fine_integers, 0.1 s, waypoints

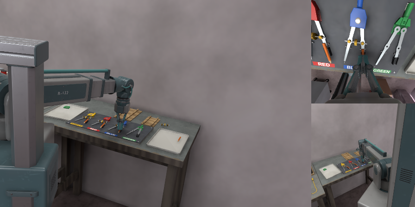R 479 -382 42, -1 0 -100, -25 -97 0, 0. Base. Camera -797 -334 607, 94 -16 -31, -12 -98 13
47865,-38224,4182,31169,-3912,-92,0,0,0,0

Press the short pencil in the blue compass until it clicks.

47859,-38216,4181,31110,-4048,30,1,-30,-45,1
